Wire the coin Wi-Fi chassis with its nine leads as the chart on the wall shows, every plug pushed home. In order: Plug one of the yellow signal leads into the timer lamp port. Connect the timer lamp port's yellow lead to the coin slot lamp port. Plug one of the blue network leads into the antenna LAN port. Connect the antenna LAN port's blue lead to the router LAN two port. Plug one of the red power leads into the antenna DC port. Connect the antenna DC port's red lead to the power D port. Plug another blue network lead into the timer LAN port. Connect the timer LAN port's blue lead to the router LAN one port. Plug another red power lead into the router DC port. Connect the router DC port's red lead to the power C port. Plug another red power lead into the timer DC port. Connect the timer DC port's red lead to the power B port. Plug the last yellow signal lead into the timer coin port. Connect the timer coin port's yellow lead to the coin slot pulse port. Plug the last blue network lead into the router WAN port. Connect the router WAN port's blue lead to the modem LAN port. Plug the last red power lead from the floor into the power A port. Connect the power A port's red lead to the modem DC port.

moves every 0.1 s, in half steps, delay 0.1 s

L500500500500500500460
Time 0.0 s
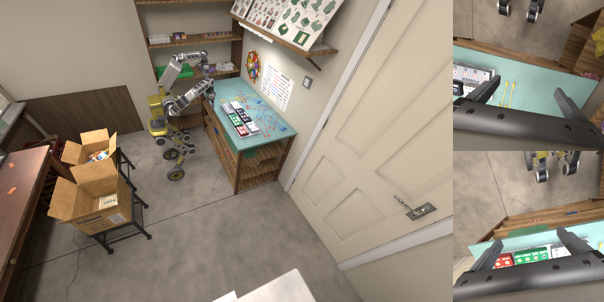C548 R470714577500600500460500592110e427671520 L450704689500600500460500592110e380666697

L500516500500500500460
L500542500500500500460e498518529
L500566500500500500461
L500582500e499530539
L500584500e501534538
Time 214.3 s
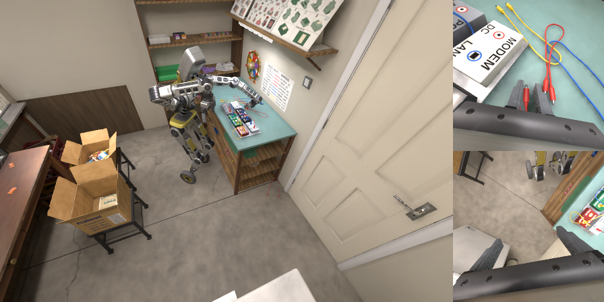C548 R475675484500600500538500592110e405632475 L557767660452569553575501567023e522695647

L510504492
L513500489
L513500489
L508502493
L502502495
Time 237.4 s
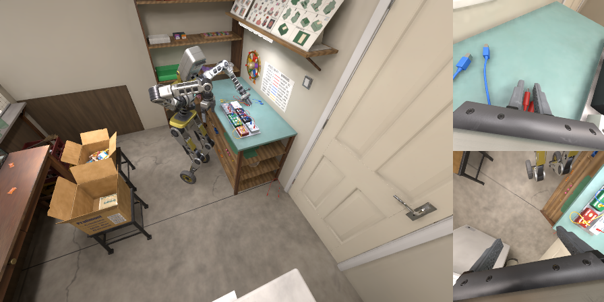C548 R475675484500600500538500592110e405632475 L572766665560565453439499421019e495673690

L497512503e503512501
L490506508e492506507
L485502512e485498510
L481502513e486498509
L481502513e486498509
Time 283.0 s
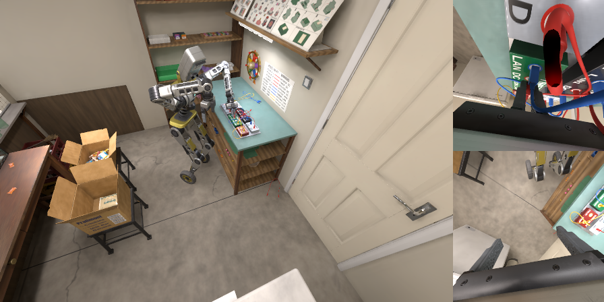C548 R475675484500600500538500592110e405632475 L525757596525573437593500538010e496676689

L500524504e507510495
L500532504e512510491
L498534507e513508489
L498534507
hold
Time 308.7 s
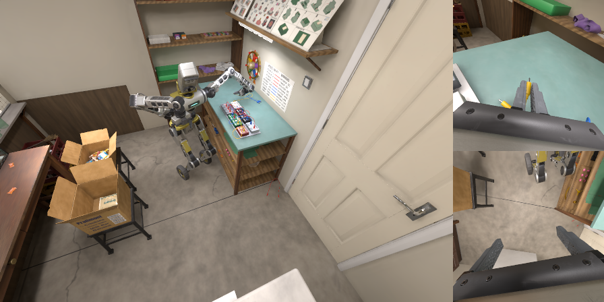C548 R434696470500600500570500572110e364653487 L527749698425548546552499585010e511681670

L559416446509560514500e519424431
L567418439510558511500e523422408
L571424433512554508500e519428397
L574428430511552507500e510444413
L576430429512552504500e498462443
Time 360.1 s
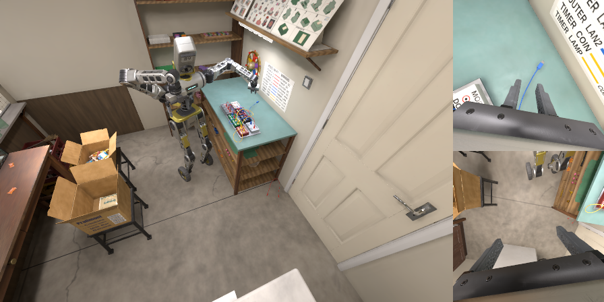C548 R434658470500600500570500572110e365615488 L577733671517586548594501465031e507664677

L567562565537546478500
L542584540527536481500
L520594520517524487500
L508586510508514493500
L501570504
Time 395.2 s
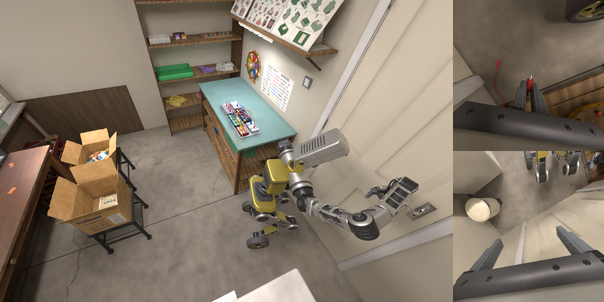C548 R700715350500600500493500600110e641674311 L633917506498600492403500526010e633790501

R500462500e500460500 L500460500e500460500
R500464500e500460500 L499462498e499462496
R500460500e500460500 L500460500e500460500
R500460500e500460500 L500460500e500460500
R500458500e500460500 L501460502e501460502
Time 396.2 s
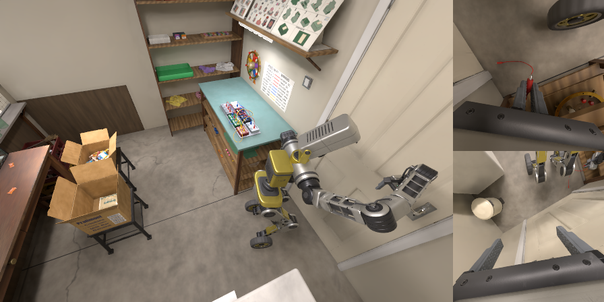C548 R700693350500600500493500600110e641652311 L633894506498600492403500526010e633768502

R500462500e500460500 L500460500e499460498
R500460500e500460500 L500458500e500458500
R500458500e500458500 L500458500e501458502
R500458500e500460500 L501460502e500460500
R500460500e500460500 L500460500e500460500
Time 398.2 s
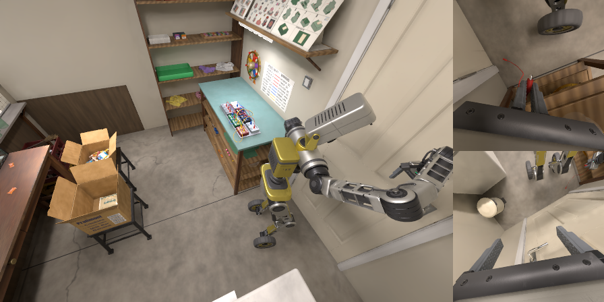C548 R700669350500600500493500600110e641627310 L633866506498600493403500523010e634739507

L528414490500488500500
L529406487500486500500
L529402487499484498500
L527402488500484500500
L527402488500484500500
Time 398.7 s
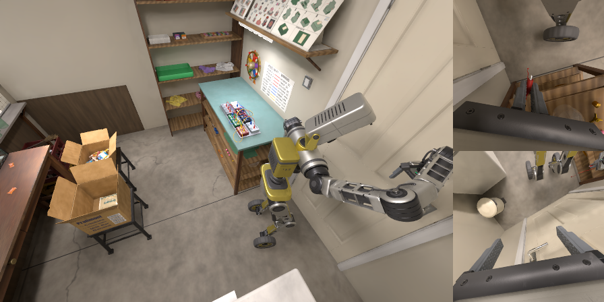C548 R700669350500600500493500600110e641627310 L642840503500600494401501510010e630716532

L527404486500482500500
L523404483501480502500
L525404480501480502500
L525406480501478502500
L524406478501476502500
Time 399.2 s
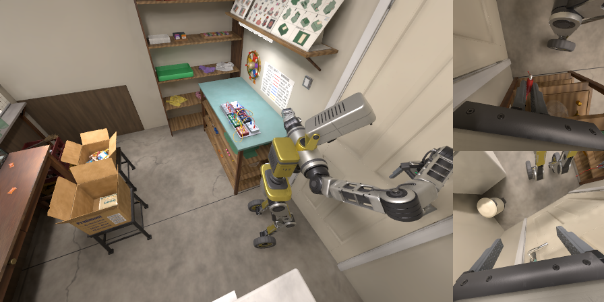C548 R700669350500600500493500600110e641626310 L650815499501600495400501495010e625703539

L524406474499474503500
L525408469498470501500
L524410468500470500500e496468508
L524410468501468502500
L525410465499468503500
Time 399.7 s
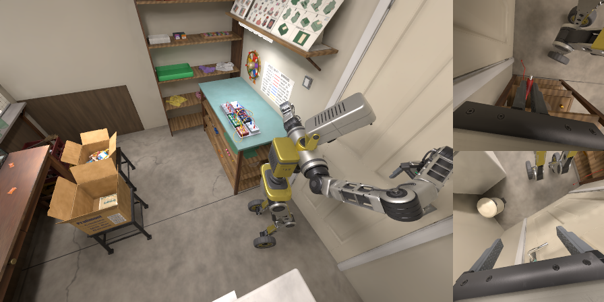C548 R700669350500600500493500600110e641626310 L657788492503600495404501471010e621692543

L523410464499468503500
L525410463501466502500
L527410462501466502500
L525412463499466503500
L523418464498468501500
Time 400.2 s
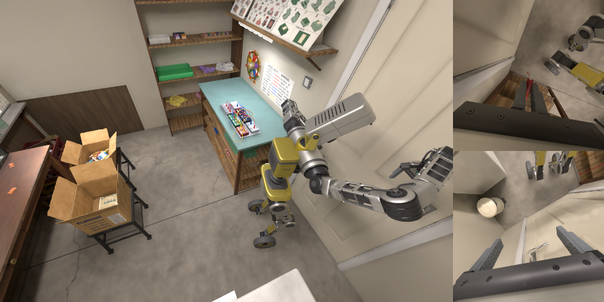C548 R700669350500600500493500600110e641626310 L664763483504600496418501443010e624688543

L520428467500472500500
L518440474501476502500
L513458482499484503500
L505480492498492501500
R500500500
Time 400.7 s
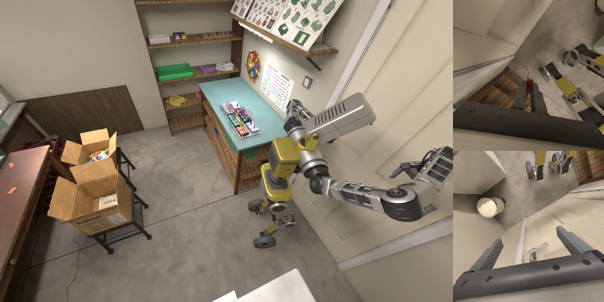C548 R700669350500600500493500600110e641626310 L670744475504600497434500425010e634687541

hold
hold
hold
L500500500
hold
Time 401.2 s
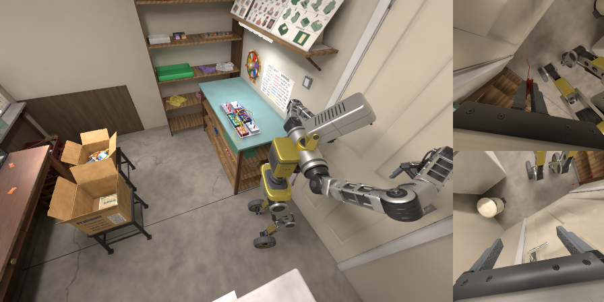C548 R700669350500600500493500600110e641626310 L670744475504600496434500424010e634687541

B499500500
B493500500
B481500500
B468500500
B457500500
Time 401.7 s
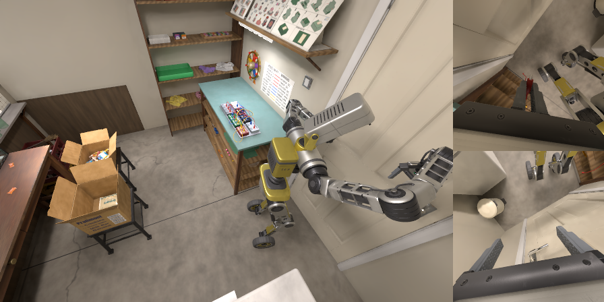C548 R698669350500600500493500600110e638627310 L667744475504600496434500424010e630687540

B448500500
B442500500
B439500500
B439500500
B442500500
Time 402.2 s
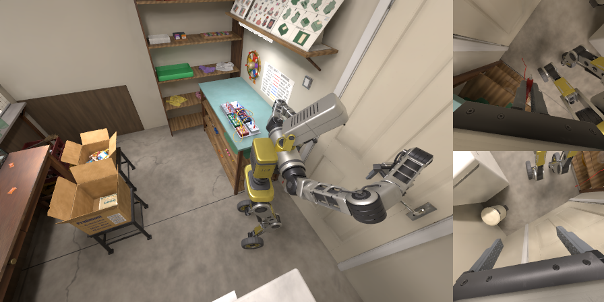C548 R668669348500600500493500600110e609626308 L637744472504600496434500425010e601687538

B447500500
B456500500
B466500500
B478500500
B491500500
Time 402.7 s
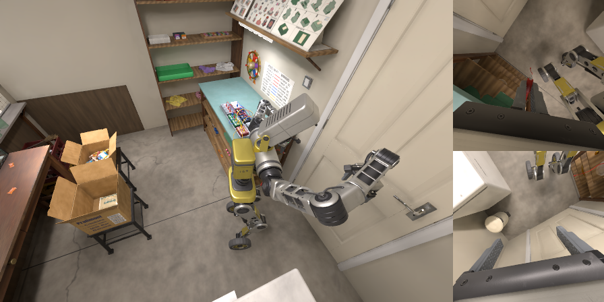C548 R640669346500600500493500600110e582626306 L610743471504600496434500424010e574687536

B497500497
B495500490
B488500481
L497498499 B482500472
R497498497 B477501465
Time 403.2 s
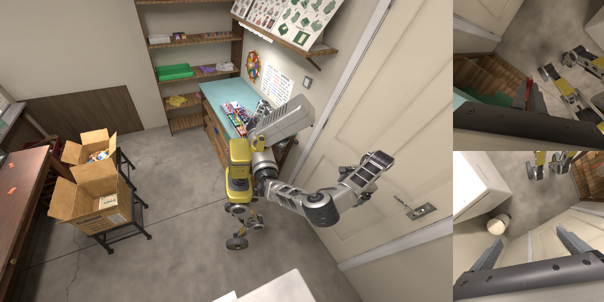C548 R634669343500600500496500600110e574626304 L607744468504600496432500427010e573687535

R499500498 B472501458
L500500500 B468501451
L499498498 B464502444
R497500499 B461502439
B458503434
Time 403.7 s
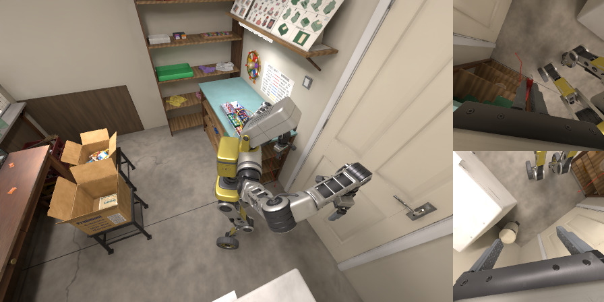C548 R605669327500600500513500599110e539627301 L600744456503600496421500439010e579687528

B455503429
B453503425
R498498501 B451503423
L500500500 B450504421
B449504420
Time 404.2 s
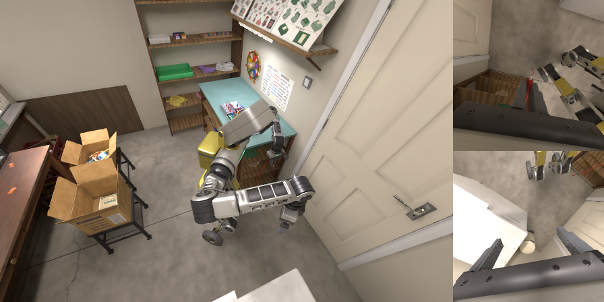C548 R554669314500600500540500592110e484627307 L586743439502600495407500463010e585687514

B449504419
B449504419
B450504421
B451503424
B453503426
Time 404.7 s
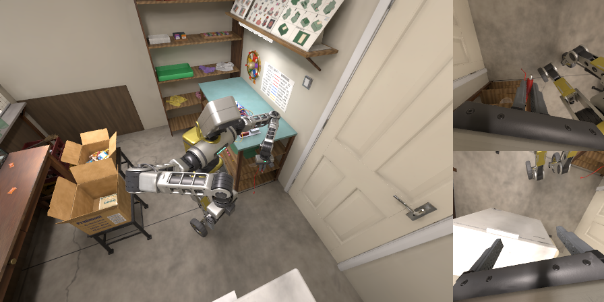C548 R491669319501600500568499573110e417627339 L562743426500600495400500497010e586687495

B456503430
B459503434
B462502440
B465502446
R502500499 B469501452
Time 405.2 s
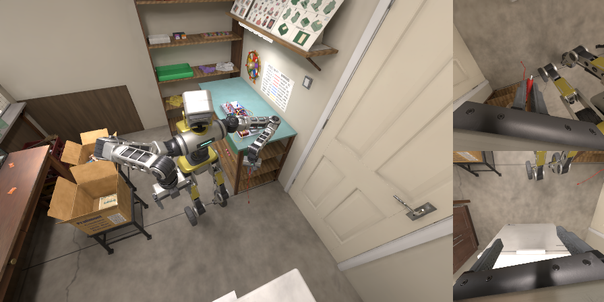C548 R450669334501600500583500555110e386627366 L544743422499600495402500520010e584687485

B474501459
B479501466
B484501474
L503500501 B489500482
R504502499 B494500490
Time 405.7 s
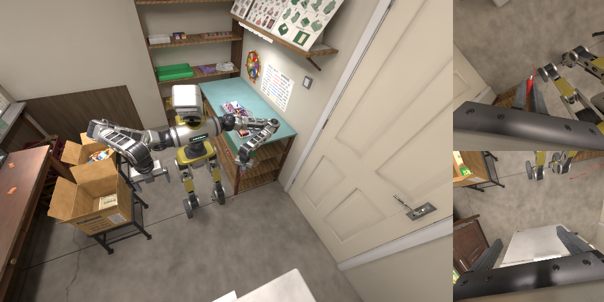C548 R426669349501600500591500542110e368627390 L533743421498600495406500535010e582687478

B497500497
B495500500
B490499500
B484500500
B478500500
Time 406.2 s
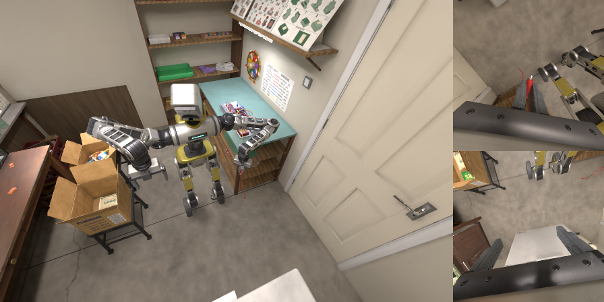C548 R424669352500600500591500541110e366627394 L531744423498600495407500536010e580687479

B472500500
B467500500
B462500500
B457500499
B453500499
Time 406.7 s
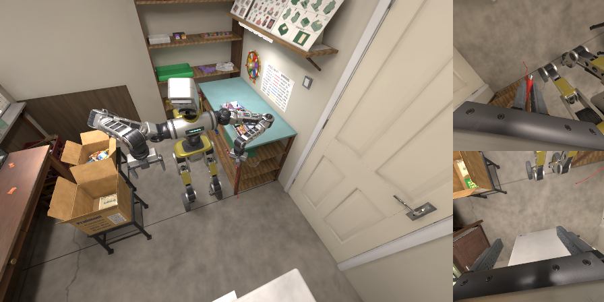C548 R417669367500600500591500541110e359627409 L524743438498600495407500536010e574687494

B449500500
B445500500
B441500500
B438500500
B435500499
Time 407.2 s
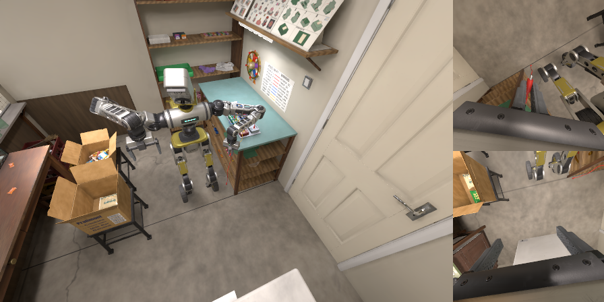C548 R405669394500600500591500540110e347627436 L512743465498600495407500536010e562687521

B433500499
B431500500
B430500500
B429500499
B428500499
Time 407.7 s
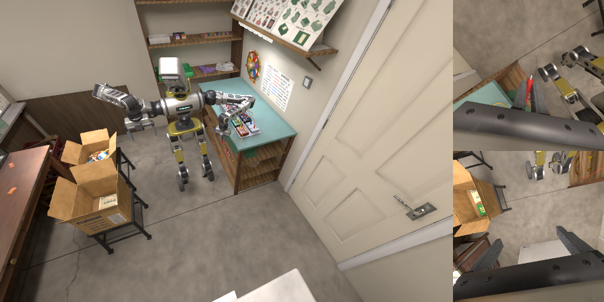C548 R390669428500600500592500540110e332627471 L497743499498600495407500536010e547687555

B428500500
B428500500
B429500500
B430500499
B432500499
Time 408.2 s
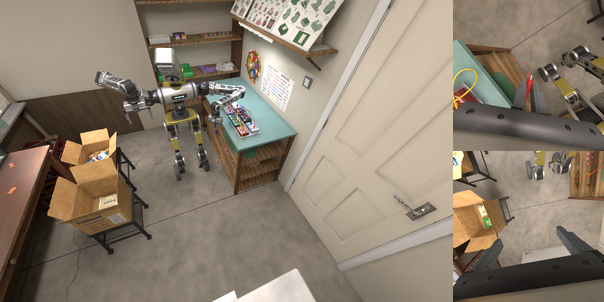C548 R372669469500600500592500540110e313627515 L479743539498600495407500537010e528687598

B434500500
B437500500
B439500500
L500500500 B443500500
B447500500
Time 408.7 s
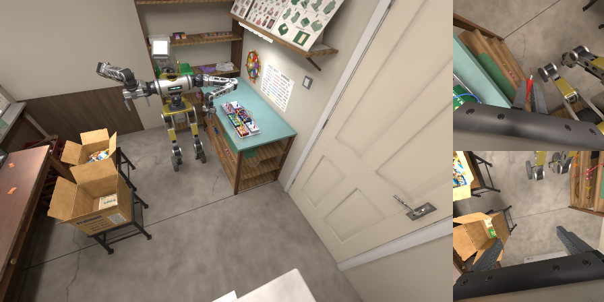C548 R359669499500600500592500540110e301627541 L466743569498600495407500537010e517687625

B451500499
B455500499
B460500500
B465500500
B470500500
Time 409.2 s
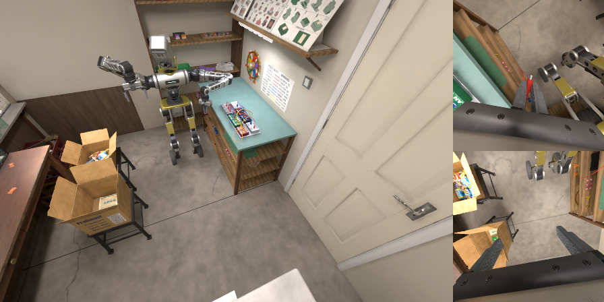C548 R348669523500600500592500540110e291627565 L456743593498600495407500537010e506687649

B475500500
B480500500
B486500500
B492500500
B497500502
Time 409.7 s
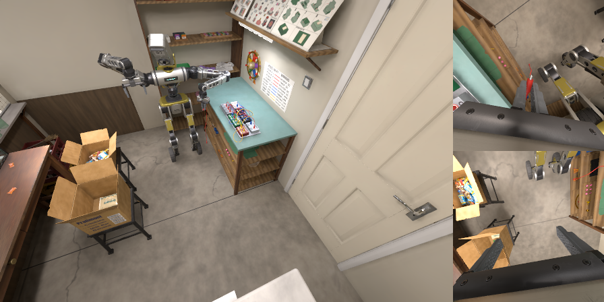C548 R343669535500600500592500540110e285627578 L450743606498600495407500537010e501687661

B495500511
B488500527
B480499543
R501496504 L500500504 B474499555
B471499562
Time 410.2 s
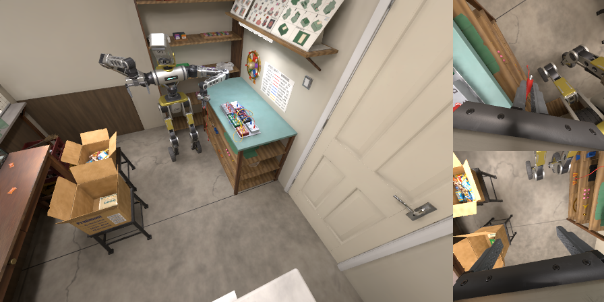C548 R349669538500600500588500547110e289627576 L451743616498600495405500530010e497687675

L501500502 B470498566
B471498564
B474499558
B478499547
L499500498502500499500 B485499534
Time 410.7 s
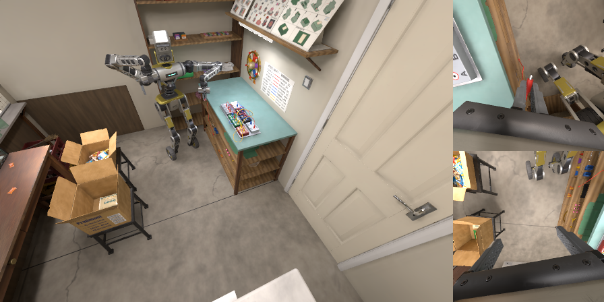C548 R368669550500600500575500567110e301626572 L449743650500600494400500506010e479687719

L499500498 B493500517
R499502496
L501500497
hold
hold
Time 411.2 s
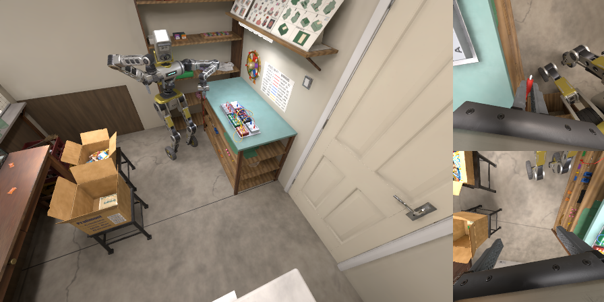C548 R373669553500600500570500571110e304626572 L447744659500600495400500500010e473687729

hold
hold
hold
hold
hold
